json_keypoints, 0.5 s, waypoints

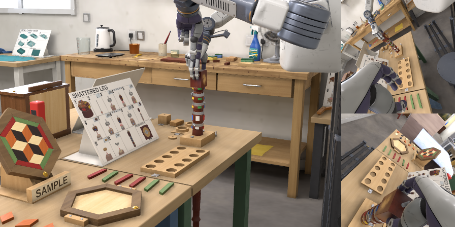R 441 -317 277, -2 -1 -100, 39 92 -2, 46, tips 16 15 124, 24 76 126, 6 76 125, -10 43 56, -22 41 51. L 401 331 434, 0 0 -100, 3 100 0, 31, tips 13 -24 124, 21 -74 125, 4 -67 125, -10 -42 57, -22 -41 51. Base. Camera 282 1686 587, 13 -96 -23, -99 -14 0
{"right": {"points": [443.2, -315.3, 397.2, 428.2, -347.4, 277.8, 453.9, -286.1, 276.6], "thumb": [15.8, 15.0, 124.5], "index": [23.9, 76.5, 125.7], "middle": [6.2, 76.4, 125.3], "ring": [-10.3, 43.0, 55.6], "little": [-21.9, 41.5, 51.1]}, "left": {"points": [400.7, 331.5, 553.9, 401.9, 356.9, 433.9, 400.5, 305.9, 434.0], "thumb": [12.6, -24.3, 124.2], "index": [20.7, -73.6, 125.0], "middle": [3.9, -67.0, 125.0], "ring": [-9.8, -42.2, 56.7], "little": [-21.9, -41.1, 51.3]}, "base": [0.0, 0.0, 0.000]}

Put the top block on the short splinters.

{"right": {"points": [443.0, -315.2, 393.7, 431.6, -341.0, 274.2, 450.2, -292.5, 273.2], "thumb": [17.7, 39.0, 119.5], "index": [22.8, 63.6, 123.6], "middle": [6.4, 64.7, 122.2], "ring": [-10.5, 43.3, 55.4], "little": [-21.3, 40.9, 51.7]}, "left": {"points": [400.5, 331.6, 554.0, 401.7, 357.2, 434.0, 400.3, 305.9, 434.0], "thumb": [12.7, -23.8, 124.3], "index": [20.7, -73.5, 124.8], "middle": [4.0, -66.8, 124.9], "ring": [-10.0, -42.8, 57.0], "little": [-21.2, -41.1, 51.9]}}
